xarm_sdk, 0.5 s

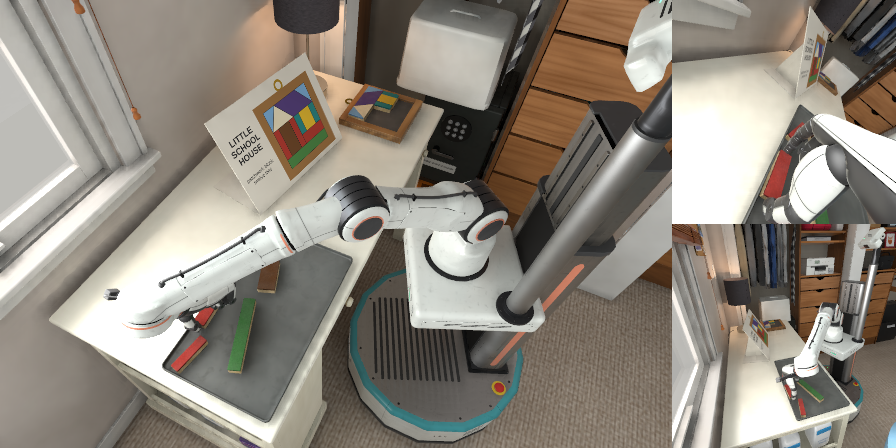R 686 181 806, 0 0 -100, -35 -94 0, 55, tips 21 15 177, 22 121 178, 9 62 94, -14 58 84, -30 58 76. Base. Camera 388 651 1760, 0 -61 -79, -100 -3 3
arm.set_servo_cartesian([685.9, 180.9, 806.3, 179.8, 0.0, -20.4])
arm.set_gripper_position(341)
arm.move_thumb(21.4, 15.5, 176.9)
arm.move_index(21.6, 121.4, 178.3)
arm.move_middle(8.8, 61.6, 94.1)
arm.move_ring(-13.8, 57.6, 83.8)
arm.move_little(-30.4, 57.7, 75.9)
base.move(0.0, 0.0, 0.0)

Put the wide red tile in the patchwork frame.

arm.set_servo_cartesian([672.6, 161.6, 854.4, 179.8, -0.1, -20.4])
arm.set_gripper_position(250)
arm.move_thumb(22.2, 25.6, 176.6)
arm.move_index(22.2, 111.6, 178.2)
arm.move_middle(8.8, 63.8, 89.5)
arm.move_ring(-14.8, 60.2, 79.5)
arm.move_little(-30.6, 59.3, 72.0)
